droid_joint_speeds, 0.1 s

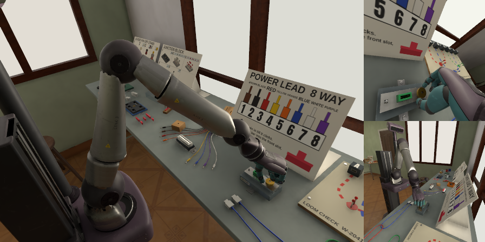R joints -3 24 -28 110 8 12 9, 527 -183 56, -1 1 -100, 82 -57 -1, 18, tips 15 23 125, 15 70 126, 6 44 74, -10 40 66, -21 39 60. Torso joints 543. Base. Camera 70 -522 650, 38 75 -53, 85 -52 -12

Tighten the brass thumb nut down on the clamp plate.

[1.43, -0.02, 1.41, -0.06, 0.64, 0.10, -1.74, 0.81, 0.000, 0.000, 0.000, 0.000, 0.000, 0.000, 0.000, 0.000, 0.000, 0.000, 0.000, 0.000, 0.000, 0.000, 0.000, 0.000, 0.000, 0.000, 0.00]
